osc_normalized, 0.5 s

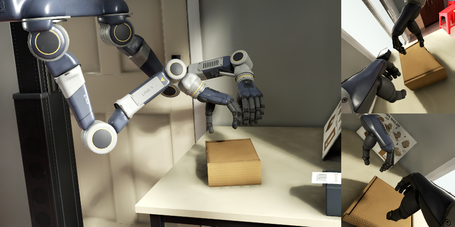R 499 73 145, 19 4 -98, 94 27 19, 58, tips 15 -3 124, 21 69 125, 4 70 125, -13 70 121, -27 72 109. L 535 198 131, 2 -21 -98, -40 89 -20, 41, tips 15 -19 125, 21 -74 125, 4 -75 125, -12 -75 122, -27 -76 109. Base. Camera 817 -1288 498, -34 92 -21, 94 33 -7

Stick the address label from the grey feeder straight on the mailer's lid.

[0.551, -0.616, 0.024, 0.066, -0.373, -0.169, 0.28, 0.001, 0.156, 0.002, 0.000, 0.000, 0.000, 0.000, 0.000, 0.000, 0.000, 0.000, 0.000, 0.000, 0.000, 0.000, -0.163, -0.102, 0.123, 0.302, 0.034, 0.084, 0.25, 0.000, -0.029, -0.006, 0.000, 0.014, -0.002, 0.000, 0.009, -0.003, 0.000, 0.000, 0.000, 0.000, 0.000, 0.000, 0.000, 0.000, 0.000]
